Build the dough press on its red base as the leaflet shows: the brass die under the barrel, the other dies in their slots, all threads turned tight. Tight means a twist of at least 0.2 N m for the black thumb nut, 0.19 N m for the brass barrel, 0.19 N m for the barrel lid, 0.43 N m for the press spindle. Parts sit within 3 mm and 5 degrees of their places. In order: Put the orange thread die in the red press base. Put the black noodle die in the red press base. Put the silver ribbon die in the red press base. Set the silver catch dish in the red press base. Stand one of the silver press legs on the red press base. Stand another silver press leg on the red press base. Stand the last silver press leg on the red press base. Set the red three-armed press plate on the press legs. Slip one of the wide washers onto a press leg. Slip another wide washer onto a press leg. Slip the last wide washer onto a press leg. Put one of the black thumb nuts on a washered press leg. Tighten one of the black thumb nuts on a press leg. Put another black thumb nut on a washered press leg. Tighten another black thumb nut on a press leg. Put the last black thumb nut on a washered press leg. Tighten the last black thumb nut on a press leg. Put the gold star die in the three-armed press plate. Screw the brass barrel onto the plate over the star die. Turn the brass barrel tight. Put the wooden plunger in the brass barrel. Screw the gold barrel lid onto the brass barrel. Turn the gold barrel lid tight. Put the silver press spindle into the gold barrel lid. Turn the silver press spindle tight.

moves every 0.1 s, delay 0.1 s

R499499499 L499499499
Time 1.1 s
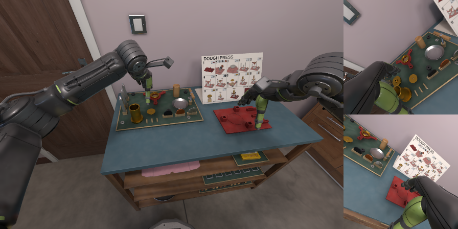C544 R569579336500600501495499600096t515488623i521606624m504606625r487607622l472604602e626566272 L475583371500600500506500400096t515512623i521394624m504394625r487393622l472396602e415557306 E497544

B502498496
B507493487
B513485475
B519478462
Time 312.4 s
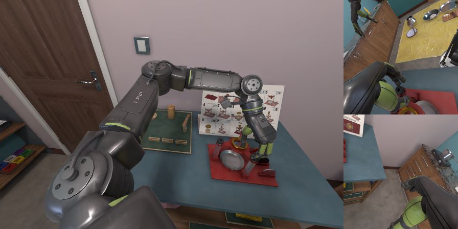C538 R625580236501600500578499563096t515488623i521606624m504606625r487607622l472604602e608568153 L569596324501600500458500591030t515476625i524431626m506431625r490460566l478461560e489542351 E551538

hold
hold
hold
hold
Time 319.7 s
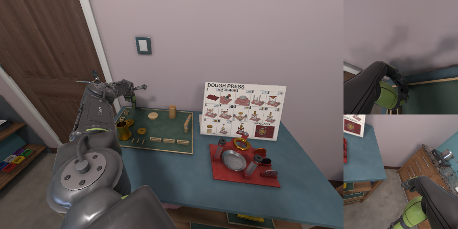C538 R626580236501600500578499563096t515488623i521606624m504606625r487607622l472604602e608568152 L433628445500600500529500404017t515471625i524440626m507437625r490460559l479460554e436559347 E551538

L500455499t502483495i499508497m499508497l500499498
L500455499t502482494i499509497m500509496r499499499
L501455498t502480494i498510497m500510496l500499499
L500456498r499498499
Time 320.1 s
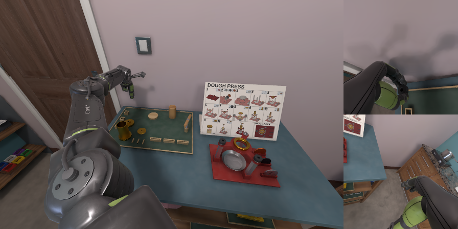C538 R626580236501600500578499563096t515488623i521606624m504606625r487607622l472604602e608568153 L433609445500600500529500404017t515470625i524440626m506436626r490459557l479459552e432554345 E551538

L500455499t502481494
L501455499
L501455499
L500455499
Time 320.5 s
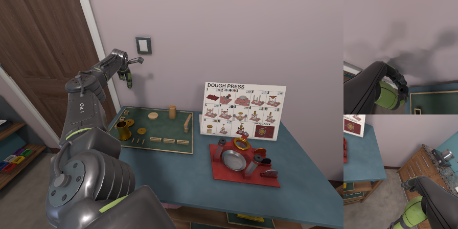C538 R626580236501600500578499563096t515488623i521606624m504606625r487607622l472604602e608568153 L433590445500600500529500404017t515470625i524440626m506437625r490457556l478458551e433550346 E551538

L500456498
L500456498
L500456499
L501462499
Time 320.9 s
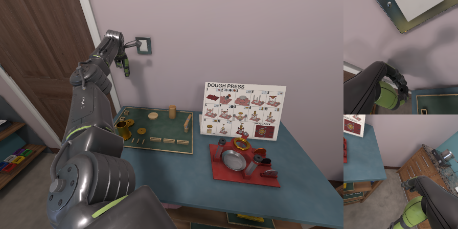C538 R626580236501600500578499563096t515488623i521606624m504606625r487607622l472604602e608568153 L433571445501600500529500404017t515470625i524440626m506437625r490457556l478458551e440542348 E551538

L502478498
L501492498
L498498498t502483495i499508497m499508497
Lt501486496i499507498m499507497
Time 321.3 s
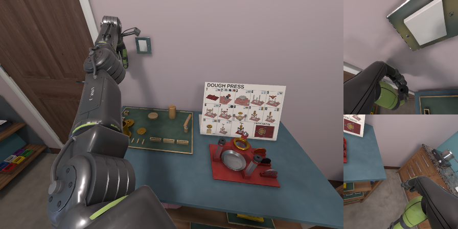C538 R625580236500600500578500563096t515488623i521606624m504606625r487607622l472604602e607568153 L433561445500600500529500404017t515470625i524440626m506437625r490457556l478458551e451534350 E551538

hold
hold
hold
hold
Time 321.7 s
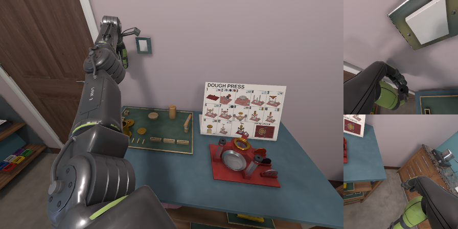C538 R626580236501600500578499563096t515488623i521606624m504606625r487607622l472604602e608568153 L433561444500600500529500404017t515470625i524440626m506436625r490457556l478458551e451534349 E551538

L500498498
hold
hold
hold
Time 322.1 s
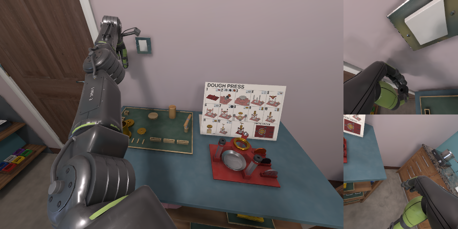C538 R625580236501600500578499563096t515488623i521606624m504606625r487607622l472604602e608568153 L433561444500600500529500404017t515470625i524440626m506436625r490457556l478458551e451534349 E551538

L507495494
L514492489500499500500
L517493486500498500500t501485495
L528496481500497500500t501483495i498508497m500508497
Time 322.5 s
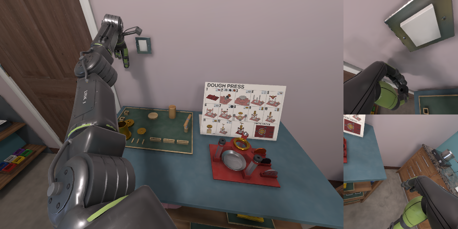C538 R625580236501600500578500563096t515488623i521606624m504606625r487607622l472604602e608568152 L436559443500600500530500404017t515470625i524440626m506436625r490457556l478458551e443537348 E551538

L539499476500494500500t502480494i498510496m500510496
L544501472500493500500t502481494
L547504470500492499500
L547506470499491499500i498509497
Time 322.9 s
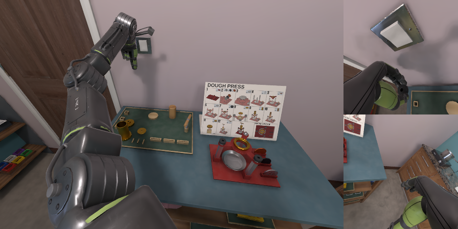C538 R626580236501600500578499563096t515488623i521606624m504606625r487607622l472604602e608568153 L452559433499600501537501407017t515470624i524440626m506437625r490457556l478458551e435543346 E551538

L547507471499491500500e506496502
L548507471499491500500
L548507470499490499500
L548508470499490499500
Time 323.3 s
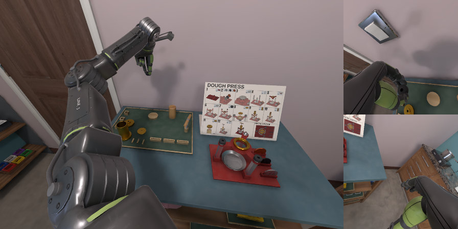C538 R625580236501600500578499563096t515488623i521606624m504606625r487607622l472604602e608568153 L472563421499600501550501413017t515470624i524440626m506437625r490457556l478458551e436543346 E551538

L548508470499490499500
L548508470499490500500e528488507
L547509471500490500500e531488507
L547509471500490499500e534488506
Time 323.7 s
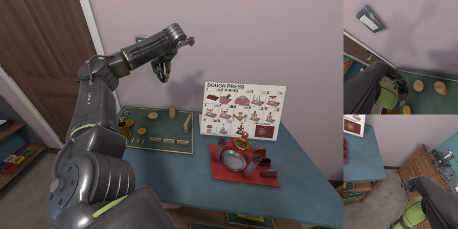C538 R625580236501600500578499563096t515488623i521606624m504606625r487607622l472604602e608568153 L493567408499600500563501422017t515470624i524440626m506437625r490457556l478458551e446539350 E551538

L547510470499490499500e537483503
L546510471499490500500e541477499
L545510471499489500500e544476496
L545510471500489499500e546481494
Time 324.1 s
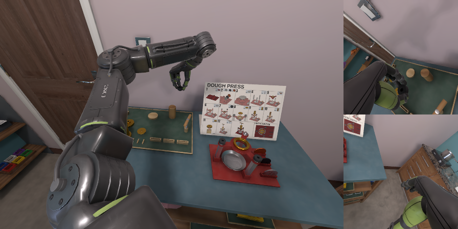C538 R625580236501600500578499563096t515488623i521606624m504606625r487607622l472604602e607568153 L513572396499600500574501433017t515470624i524440626m506437625r490457556l478458551e462532351 E551538

L545510471500490499500e547490494
L545511472500490500500e550493491
L545512472500490500500e551497489
L544512472500491499500e550503488
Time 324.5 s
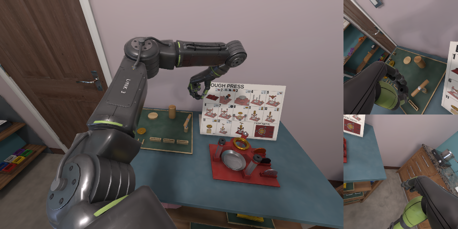C538 R625580236501600500578499563096t515488623i521606624m504606625r487607622l472604602e607568153 L534577384499600501584501446017t515470624i524440626m506437625r490457556l478458551e483526348 E551538

L544512472499491499500e549508485
L544513472499491500500
L544514472500491500500
L543516473500492499500e550515473
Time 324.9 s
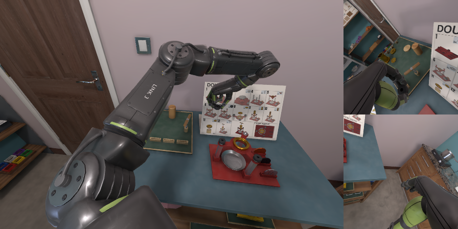C538 R625580236501600500578499563096t515488623i521606624m504606625r487607622l472604602e607568153 L554583371499600500591501459017t515470624i524440626m506437625r490457556l478458551e505529341 E551538

L542518473500493499500e549517467
L533518479501495499500e540520471
L522517485e527519479
L510510493
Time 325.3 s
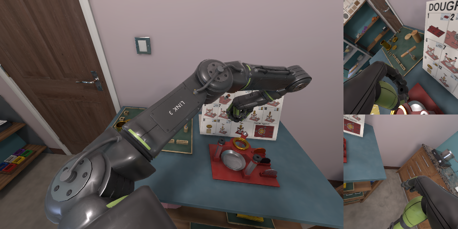C538 R625580236500600500578499563096t515488623i521606624m504606625r487607622l472604602e606568153 L572591360499600500595501469017t515470624i524440626m506437625r490457556l478458551e524537329 E551538

L501503498t501485496i499507498m500508497
Lt501486496i499506498m500507497
hold
hold
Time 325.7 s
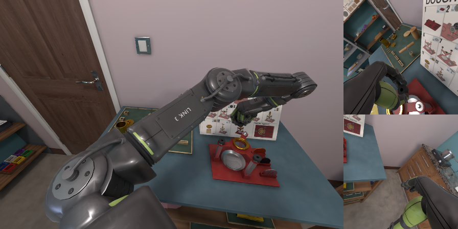C538 R625580236501600500578499563096t515488623i521606624m504606625r487607622l472604602e607568153 L575594359500600501595500469017t515470625i525440626m506436625r490457556l478458551e528540326 E551538

hold
L498499500
L496500502
hold
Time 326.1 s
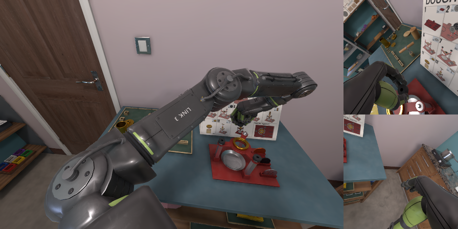C538 R625580236500600500578499563096t515488623i521606624m504606625r487607622l472604602e607568153 L575594359500600501595500469017t515470625i524440626m506436625r490457556l478458551e528540326 E551538

hold
hold
hold
B505494500
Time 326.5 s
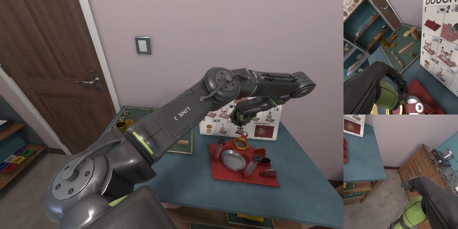C538 R625580236500600500578499563096t515488623i521606624m504606625r487607622l472604602e607568153 L575594359500600501595500469017t515470625i524440626m506436625r490457556l478458551e527539327 E551538

B512486500
B516481500
L504500498500500501500 B513484500
hold
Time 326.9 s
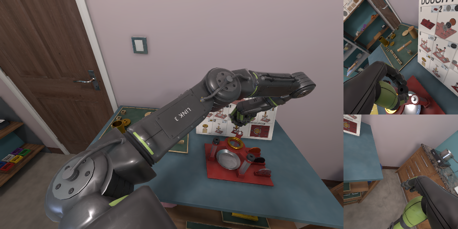C538 R625580236501600500578500563096t515488623i521606624m504606625r487607622l472604602e606568153 L575594359500600500595500469017t515470625i524440626m506436625r490457556l478458551e527540327 E551538

L494498500
hold
hold
hold
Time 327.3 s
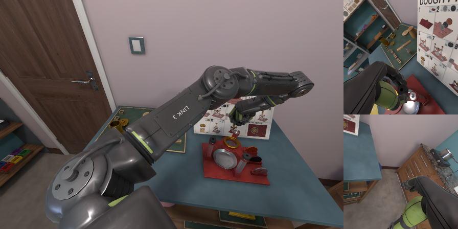C538 R624580236501600500578499563096t515488623i521606624m504606625r487607622l472604602e608568153 L574594360500600500595500469017t515470625i524440626m506436625r490457556l478458551e527539327 E551538

hold
hold
hold
hold
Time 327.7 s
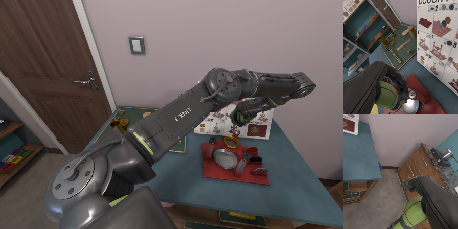C538 R625581236500600500578500563096t515488623i521606624m504606625r487607622l472604602e606568153 L574595359499600500595501469017t515470625i524440626m506436625r490457556l478458551e527540327 E551538

hold
L498500499
L500502498500500499500
L500507498
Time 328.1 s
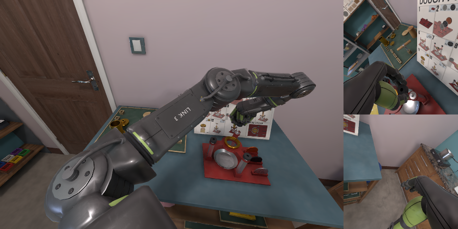C538 R625580236501600500578499563096t515488623i521606624m504606625r487607622l472604602e607568153 L575595359500600500595500469017t515470625i524440626m506436625r490457556l478458551e528540327 E551538

L498511500
L497513500
L497513500
L498512500
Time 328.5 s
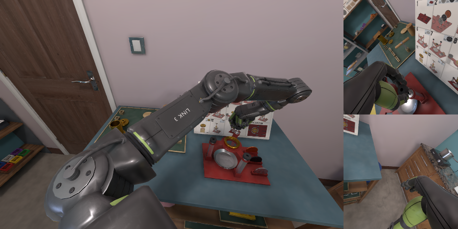C538 R625580236500600500578499563096t515488623i521606624m504606625r487607622l472604602e607568153 L575600359500600500595500469017t515470625i524440626m506436625r490457556l478458551e527542328 E551538

R499499500 L499511500500502500500
L499506499500512500500
L499502499499524500500
L499502500499538500500t501484496i498508498m500508498e479478514
